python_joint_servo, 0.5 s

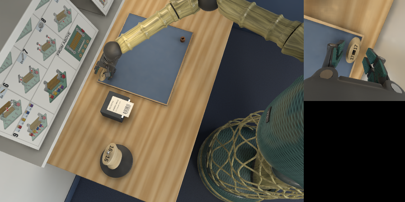R joints 79 28 79 71 76 55 -40, 957 -111 38, 31 11 -95, 95 -4 30, 63. Torso joints 713. Base. Camera 527 401 1369, 10 -31 -95, -95 -30 0
arm.servo_j([1.384, 0.488, 1.387, 1.245, 1.332, 0.964, -0.692])
arm.gripper.move(0.063)
torso.move(0.713)
base.move(0.000, 0.000, 0.000)

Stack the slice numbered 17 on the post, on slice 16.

arm.servo_j([1.287, 0.511, 1.573, 1.100, 1.727, 0.961, -1.087])
